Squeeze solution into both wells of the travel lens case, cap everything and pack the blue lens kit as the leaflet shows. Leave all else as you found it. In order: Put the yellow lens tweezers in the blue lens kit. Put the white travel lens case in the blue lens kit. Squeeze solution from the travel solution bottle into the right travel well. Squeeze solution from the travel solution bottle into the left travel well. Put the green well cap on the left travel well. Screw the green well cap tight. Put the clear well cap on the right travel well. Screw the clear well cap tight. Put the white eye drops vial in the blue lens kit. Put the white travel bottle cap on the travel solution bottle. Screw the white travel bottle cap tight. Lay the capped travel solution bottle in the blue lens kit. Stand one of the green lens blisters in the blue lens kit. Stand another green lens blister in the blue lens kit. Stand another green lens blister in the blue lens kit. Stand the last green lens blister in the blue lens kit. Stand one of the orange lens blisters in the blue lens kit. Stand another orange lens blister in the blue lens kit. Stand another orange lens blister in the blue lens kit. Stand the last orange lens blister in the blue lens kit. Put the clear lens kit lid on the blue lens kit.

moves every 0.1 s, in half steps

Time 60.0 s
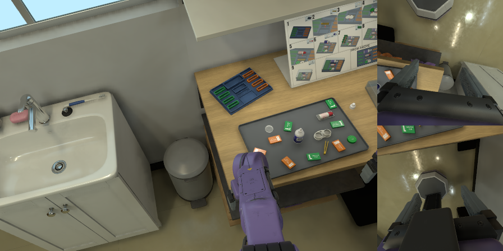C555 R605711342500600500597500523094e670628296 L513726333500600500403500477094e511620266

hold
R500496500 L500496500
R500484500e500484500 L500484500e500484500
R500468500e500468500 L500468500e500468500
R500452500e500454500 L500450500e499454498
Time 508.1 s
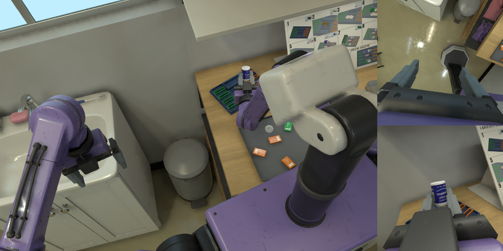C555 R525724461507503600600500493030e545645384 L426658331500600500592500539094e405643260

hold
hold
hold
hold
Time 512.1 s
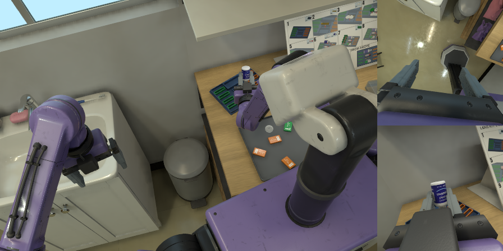C555 R525724461507503600600500493030e545645384 L426658331500600500592500539094e405643260

hold
hold
hold
hold
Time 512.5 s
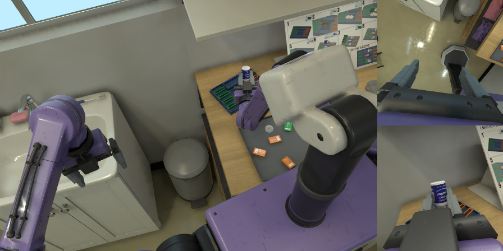C555 R525724461507503600600500493030e545645384 L426658331500600500592500539094e405643260

hold
hold
hold
hold
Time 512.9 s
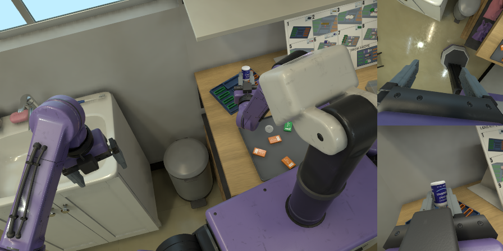C555 R525724461507503600600500493030e545645384 L426658331500600500592500539094e405643260

hold
hold
hold
hold
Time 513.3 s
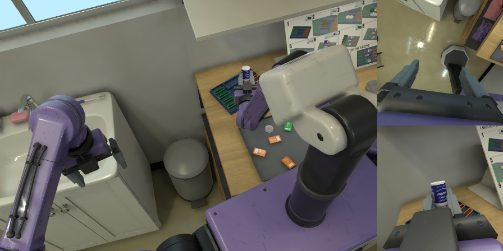C555 R525724461507503600600500493030e545645384 L426658331500600500592500539094e405643260

hold
hold
hold
hold
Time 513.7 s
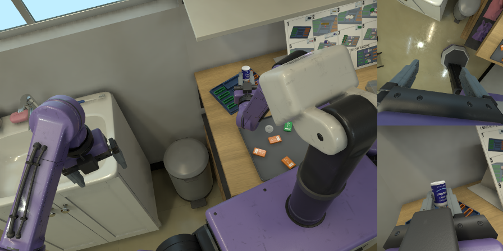C555 R525724461507503600600500493030e545645384 L426658331500600500592500539094e405643260

hold
hold
hold
hold
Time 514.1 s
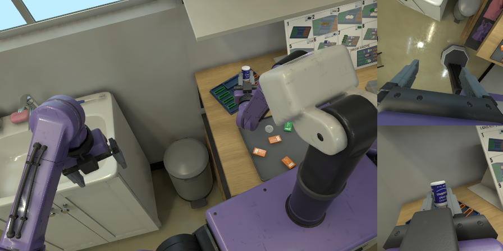C555 R525724461507503600600500493030e545645384 L426658331500600500592500539094e405643260

hold
hold
hold
hold
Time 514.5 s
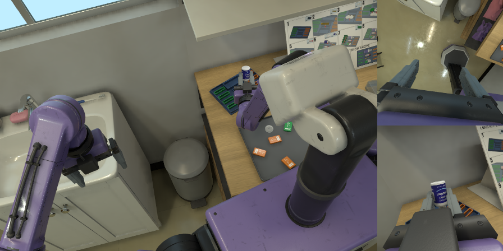C555 R525724461507503600600500493030e545645384 L426658331500600500592500539094e405643260

hold
hold
hold
hold
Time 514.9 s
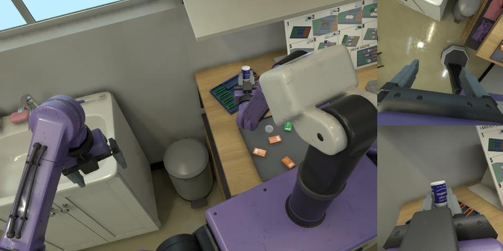C555 R525724461507503600600500493030e545645384 L426658331500600500592500539094e405643260

hold
hold
hold
hold
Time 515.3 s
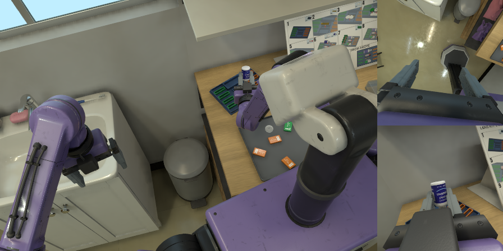C555 R525724461507503600600500493030e545645384 L426658331500600500592500539094e405643260

hold
hold
hold
hold
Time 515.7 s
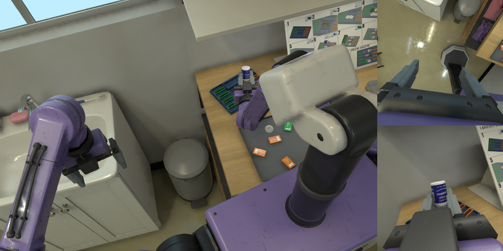C555 R525724461507503600600500493030e545645384 L426658331500600500592500539094e405643260

hold
hold
hold
hold
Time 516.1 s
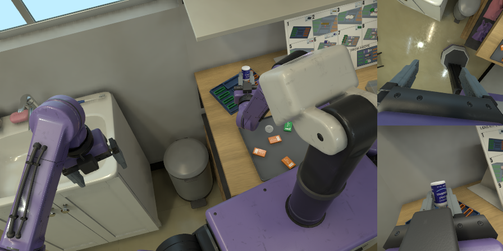C555 R525724461507503600600500493030e545645384 L426658331500600500592500539094e405643260

hold
hold
hold
hold
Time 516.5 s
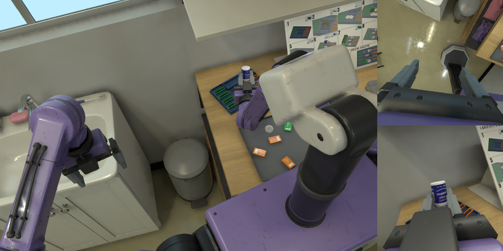C555 R525724461507503600600500493030e545645384 L426658331500600500592500539094e405643260

hold
hold
hold
hold
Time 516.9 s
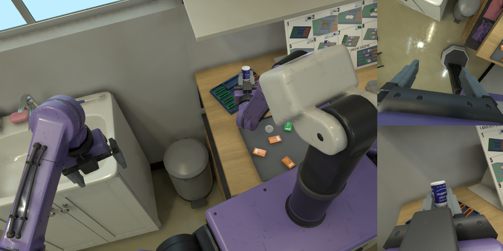C555 R525724461507503600600500493030e545645384 L426658331500600500592500539094e405643260

hold
hold
hold
hold
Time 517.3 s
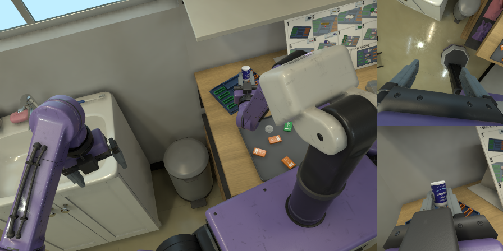C555 R525724461507503600600500493030e545645384 L426658331500600500592500539094e405643260

hold
hold
hold
hold
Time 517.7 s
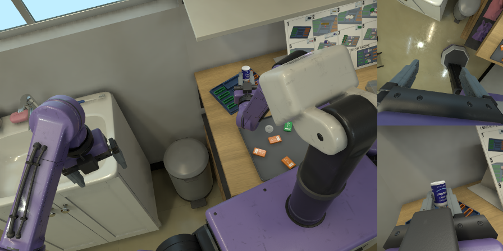C555 R525724461507503600600500493030e545645384 L426658331500600500592500539094e405643260

hold
hold
hold
hold
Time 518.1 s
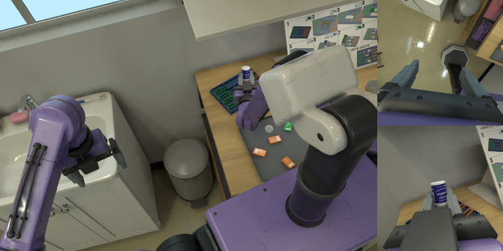C555 R525724461507503600600500493030e545645384 L426658331500600500592500539094e405643260

hold
hold
hold
hold
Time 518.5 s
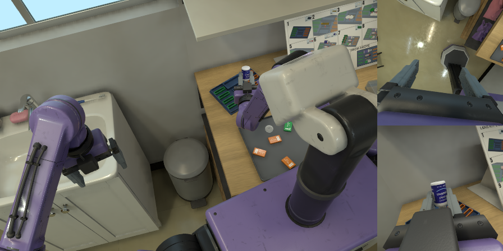C555 R525724461507503600600500493030e545645384 L426658331500600500592500539094e405643260

hold
hold
hold
hold
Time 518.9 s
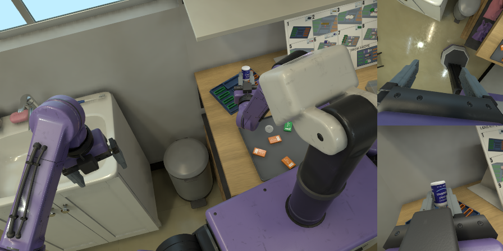C555 R525724461507503600600500493030e545645384 L426658331500600500592500539094e405643260

hold
hold
hold
hold
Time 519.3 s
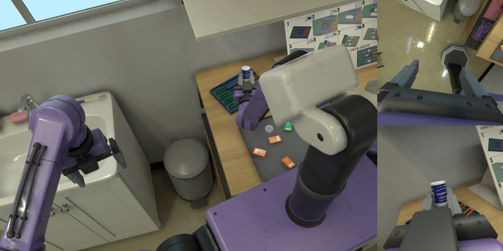C555 R525724461507503600600500493030e545645384 L426658331500600500592500539094e405643260

hold
hold
hold
hold
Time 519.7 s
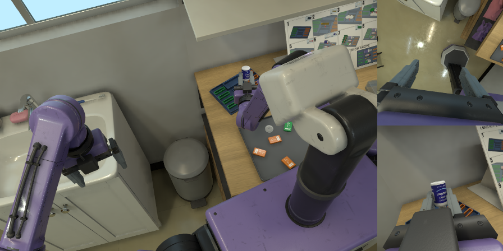C555 R525724461507503600600500493030e545645384 L426658331500600500592500539094e405643260

hold
hold
hold
hold
